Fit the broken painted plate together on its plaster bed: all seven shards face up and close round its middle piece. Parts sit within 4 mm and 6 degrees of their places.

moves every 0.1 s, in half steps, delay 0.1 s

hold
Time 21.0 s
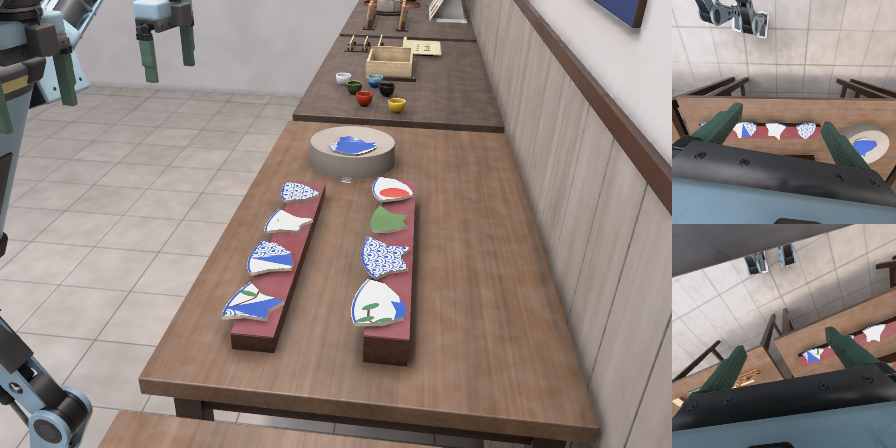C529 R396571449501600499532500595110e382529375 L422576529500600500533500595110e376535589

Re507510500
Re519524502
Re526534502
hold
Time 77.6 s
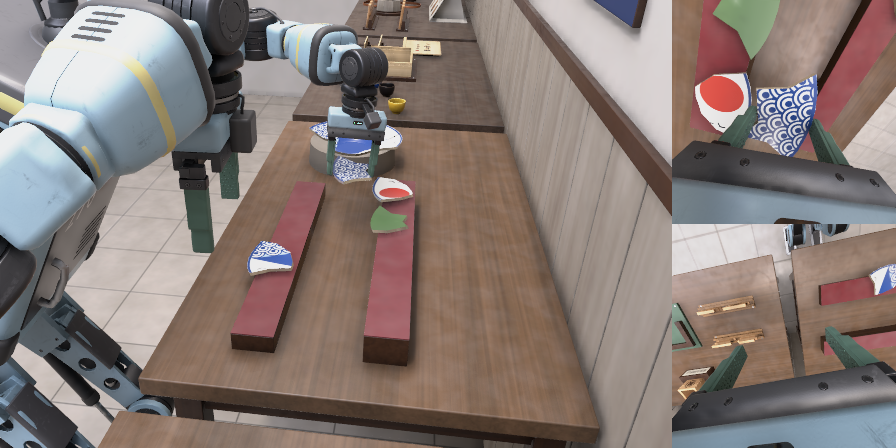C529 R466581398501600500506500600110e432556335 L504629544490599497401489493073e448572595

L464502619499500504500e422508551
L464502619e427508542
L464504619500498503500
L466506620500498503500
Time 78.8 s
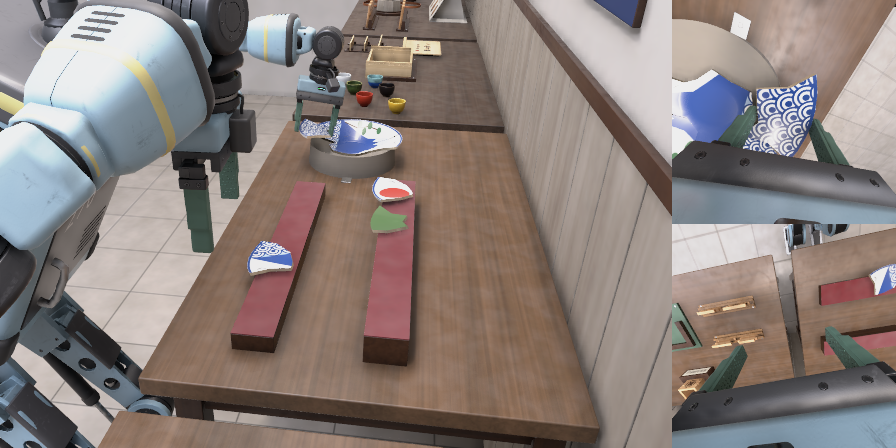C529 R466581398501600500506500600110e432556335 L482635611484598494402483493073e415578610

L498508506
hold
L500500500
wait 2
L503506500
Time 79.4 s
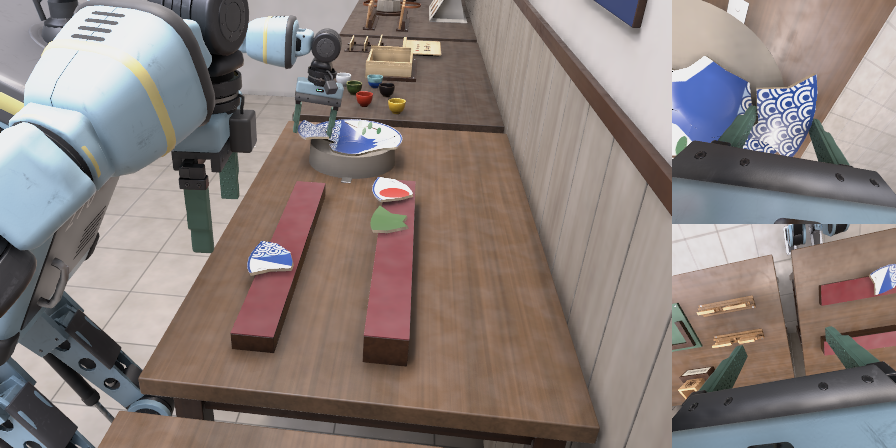C529 R466581398501600500506500600110e432555335 L482636612484599494402483493073e415578610

L503514500499498502500
L503520500
L501520498
L500516500
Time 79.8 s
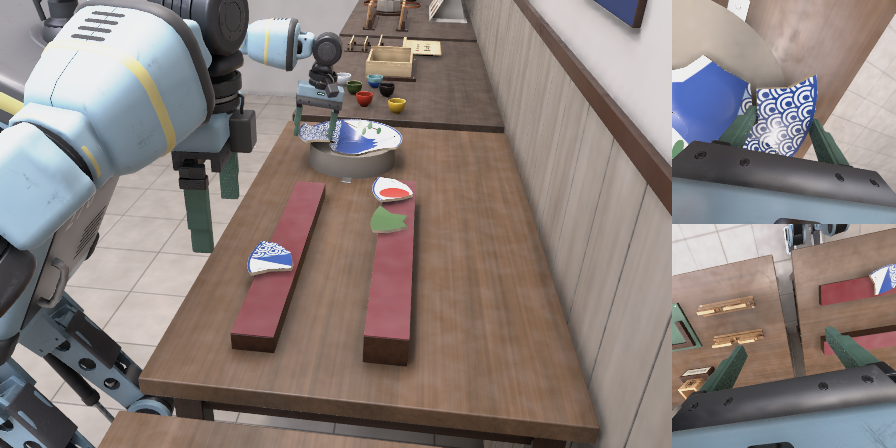C529 R466581398501600500506500600110e432555335 L483640612483598494402483492073e416578610

L500510500
L500506500
L500502500500500500510
L500500500500500500508
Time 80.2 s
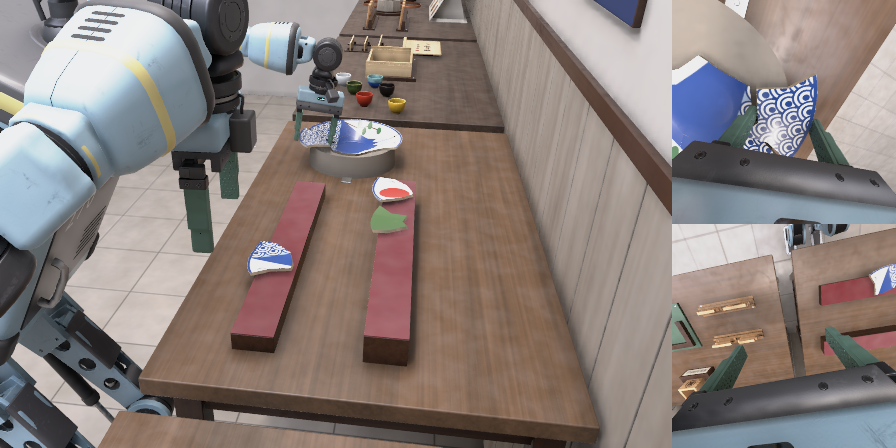C529 R466581398501600500506500600110e432555335 L483642612483598494402483492073e416579610

hold
hold
hold
hold
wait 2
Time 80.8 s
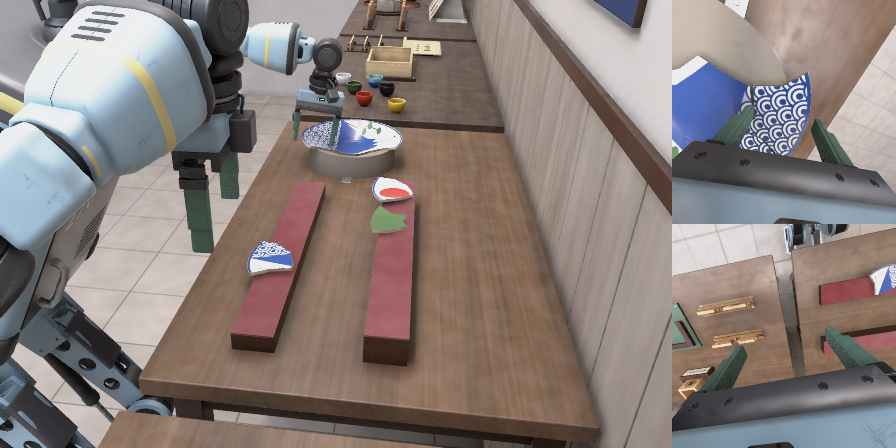C529 R466581398501600500506500600110e432555335 L483642612483598494402483492081e416578610

L512498501
L522494501
L520496503
L513498503
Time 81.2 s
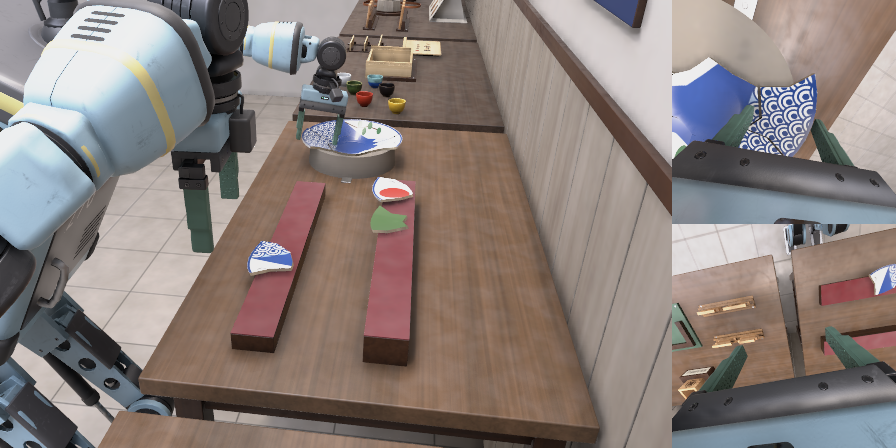C529 R466581397501600500506500600110e432555335 L486641613483598494402483492081e419578609

L508500503
hold
L498498499
L494496498
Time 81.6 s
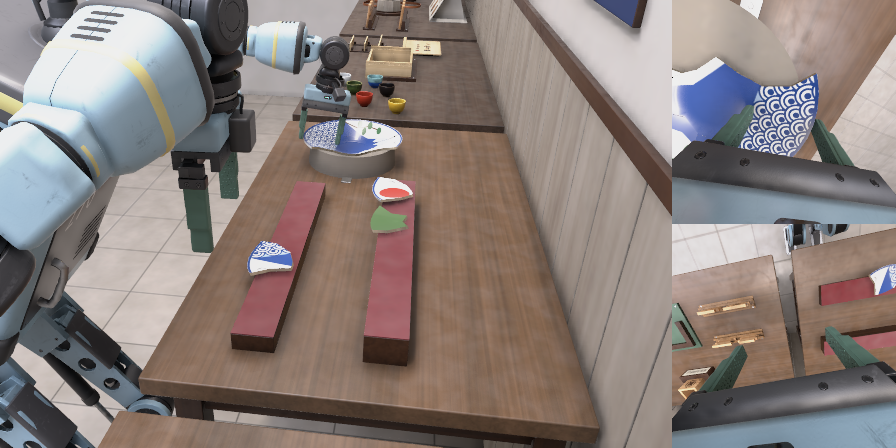C529 R466581398501600500506500600110e432555335 L486641613483598494402483492081e420578609

hold
hold
hold
hold
L499484492500506500500
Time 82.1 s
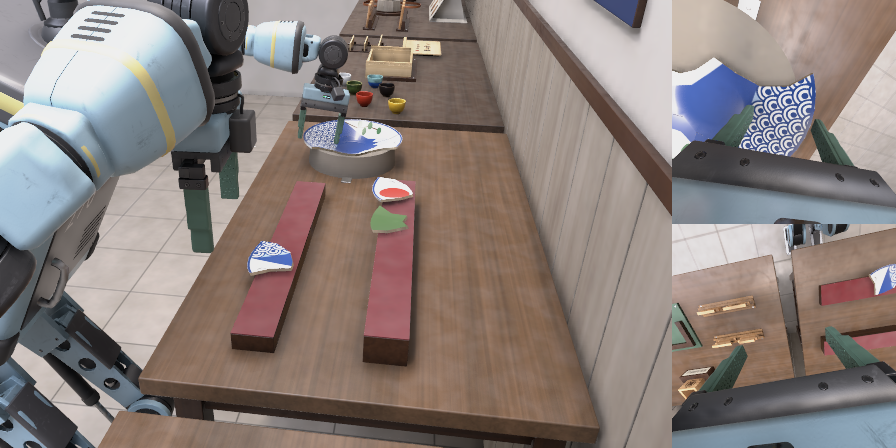C529 R466581398501600500506500600110e432555335 L486640613483598494402483492081e419578609

L497468480498514499500
L495462454495532496500
L491464427494552495529
L490470409492564494500
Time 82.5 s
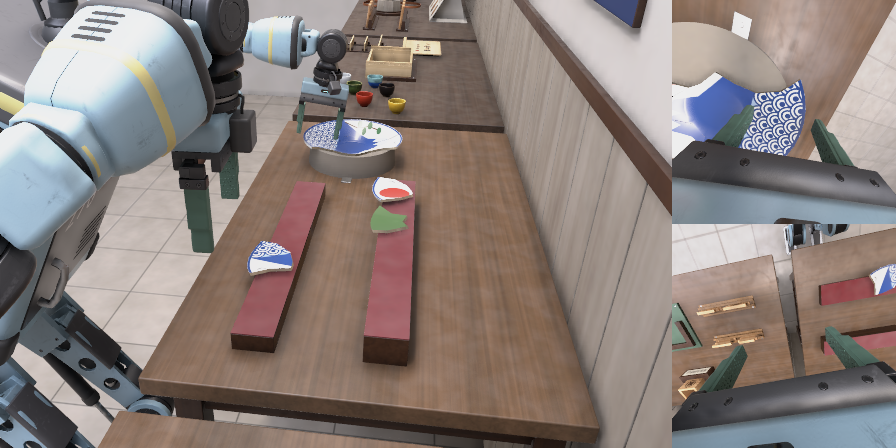C529 R466581398501600499506500600110e432555335 L485634606484599495402485510081e417578610

L490478401490570493500
L490484399489574494500
L488488397489574494500e514492498
L488492397491572495500e521490496
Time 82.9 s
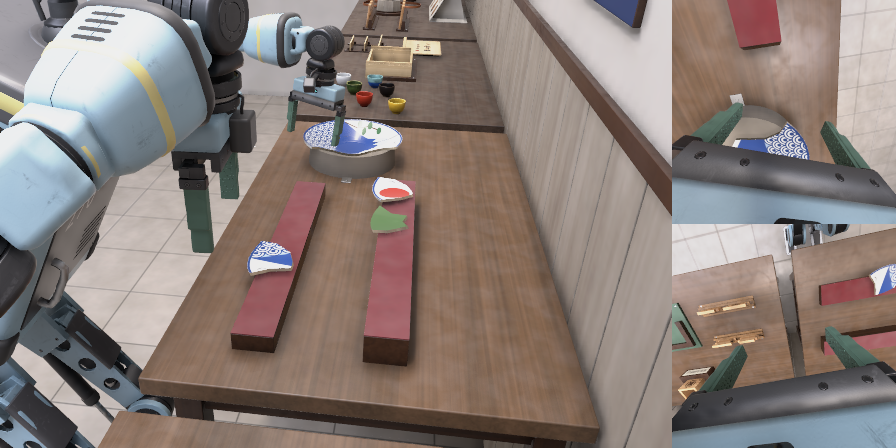C529 R466581398501600499506500600110e432555335 L483629585487599496420492559110e418577610

L489496396492572494500e529492495
L488500397492574494500e536494490
L488498397492574494500e543488487
L490498399494572495500
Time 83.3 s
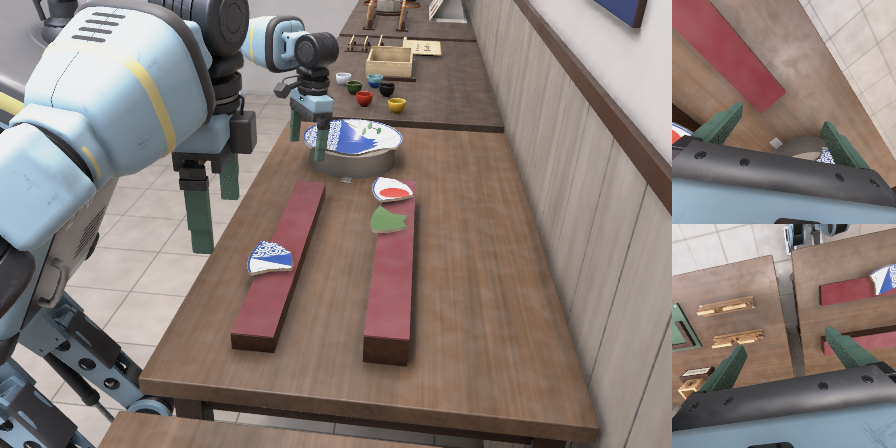C529 R466581397501600499506500600110e432556335 L481629563490599497462499593110e425575607

L490500399494572495500
L488504397494574495500
L488504397494574495500
L488506397495574496500
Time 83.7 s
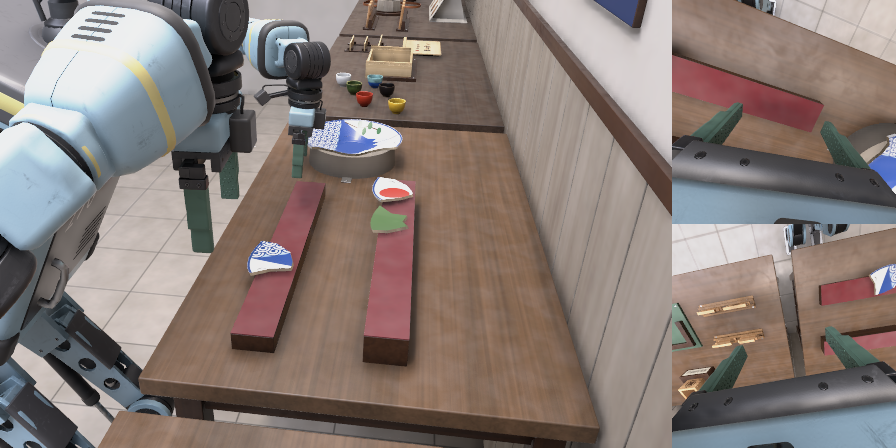C529 R466581398501600499506500600110e432556335 L479629541492600498516503599110e438573601

L490506399496574495500e574488453
Re496494499 L490508399496572495500
L490508399496572495500
L490510399496574495500
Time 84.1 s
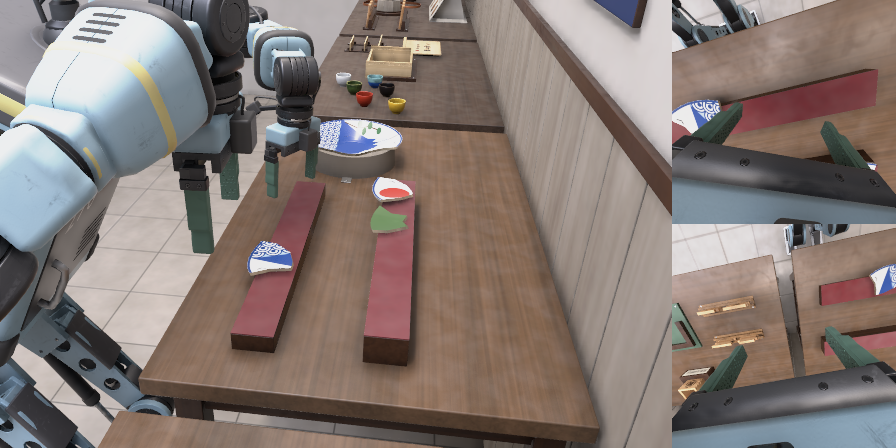C529 R466581398501600499506500600110e432555335 L477630519495600499565504576110e455570589

L489514400498574496500
L490512401498572496500
L489514403498568496500
L490518414500562497500
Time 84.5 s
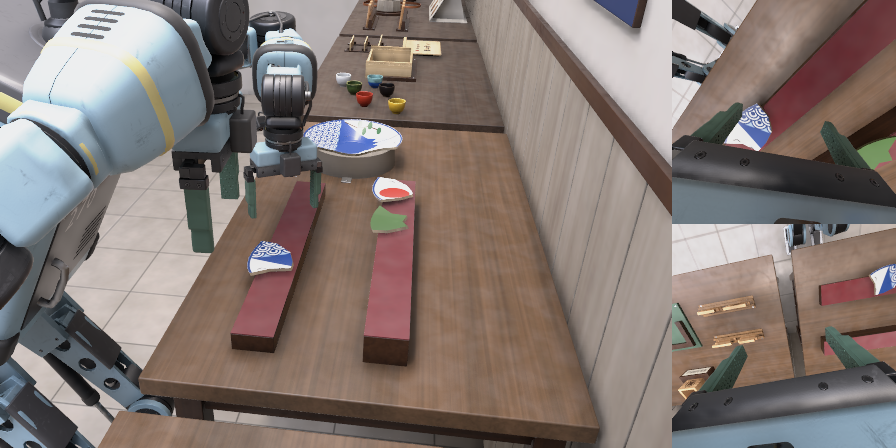C529 R466581398501600499506501600110e432555335 L475633497498600500595502530110e469572571

L492518428500552497500e537500430
L495518448500538497500e524502446
L497516465500526497500
L497514480500514500500
